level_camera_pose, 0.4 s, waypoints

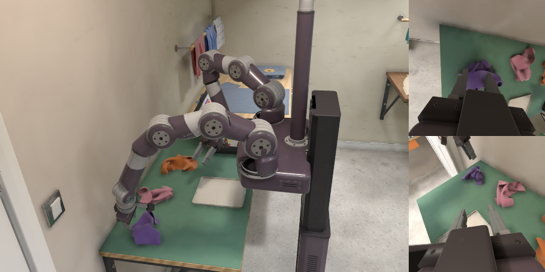R -69 851 1382, -56 58 -59, -73 0 69, 51. L -345 938 1094, -13 91 40, 28 -35 89, 40. Base. Camera 1040, -3 47 88, 100 6 0
R483713595444558441427500569051 L414735523487591540528465589040 B500500500

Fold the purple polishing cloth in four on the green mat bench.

R481713584464557426410501544051 L413741526487591540528465589040
